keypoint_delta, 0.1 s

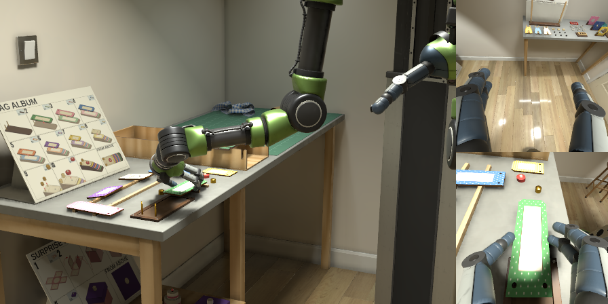R -124 512 1719, 35 65 68, 93 -14 -35, 56, tips 0 -37 146, 12 41 147, -12 32 147. L 281 151 855, -43 57 -70, -85 -1 52, 126, tips 0 75 145, 12 -74 147, -12 -74 147. Base. Camera 547, 0 24 97, 100 0 0

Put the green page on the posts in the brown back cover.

R500496500514499494486503505t500508499i500500500m500484496 L500500500 B500500500
